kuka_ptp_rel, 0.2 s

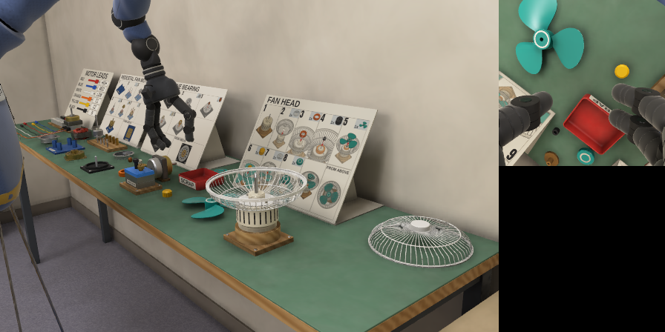R joints 128 8 -118 127 -66 12 66, 581 11 175, 20 -18 -96, -70 67 -27, 63, tips 0 -43 177, 15 41 178, -15 42 178. Torso joints 624. Base. Camera 277 -1352 490, 34 90 -28, 93 -37 -4

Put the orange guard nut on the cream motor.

PTP_REL {A1 -0.20, A2 -1.14, A3 0.75, A4 -0.37, A5 -0.14, A6 0.32, A7 0.73}
SET_base({forward 0.1, left 0.1, turn_left -0.05})
